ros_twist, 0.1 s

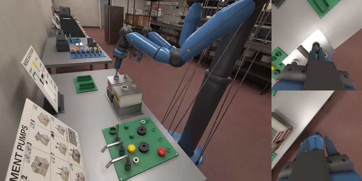R 373 -340 224, 15 -6 -99, -35 -94 1, 54. L 565 -99 244, 21 -14 -97, -55 -84 0, 11. Base. Camera 591 757 589, -17 -84 -52, -99 14 9

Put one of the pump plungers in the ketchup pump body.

right_twist: {linear: {x: 0.000, y: 0.000, z: 0.000}, angular: {x: 0.00, y: 0.00, z: 0.00}}
right_gripper: {position: 0.054}
left_twist: {linear: {x: 0.001, y: -0.002, z: -0.024}, angular: {x: 0.00, y: 0.00, z: 0.00}}
left_gripper: {position: 0.000}
cmd_vel: {linear: {x: 0.000, y: 0.000}, angular: {z: 0.00}}
